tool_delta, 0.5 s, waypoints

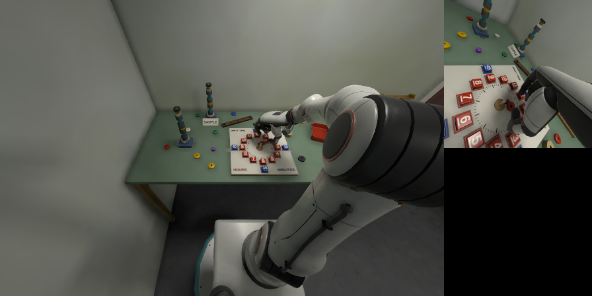R 222 567 541, -1 100 3, -63 -4 77, 25, tips 24 34 155, 24 99 157, 8 62 106, -14 57 94, -30 56 85. Base. Head 0 50. Camera 1410, 0 77 64, 100 0 0

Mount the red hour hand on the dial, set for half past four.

R498499547500502492499t500500500i501500500m500500500r500500500l501500500 B500500500 E501500
